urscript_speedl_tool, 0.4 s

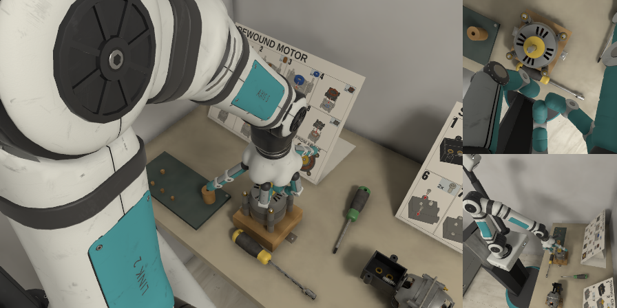R 40 608 485, -1 98 21, 33 20 -92, 12, tips 0 -14 133, 111 -36 131, 9 11 133, -8 12 133, -110 -36 131. Base. Camera 817, -4 73 69, 100 6 0

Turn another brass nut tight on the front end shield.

speedl(in_tool([-0.045, -0.045, -0.169, -0.43, -0.13, 0.00]), a=5)
rq_move(195)
set_thumb([0.000, -0.035, 0.000])
set_index([0.003, -0.002, -0.002])
set_middle([0.019, 0.028, 0.000])
set_ring([-0.019, 0.025, 0.000])
set_little([-0.002, -0.001, -0.003])
set_base([0.000, 0.000, 0.000])
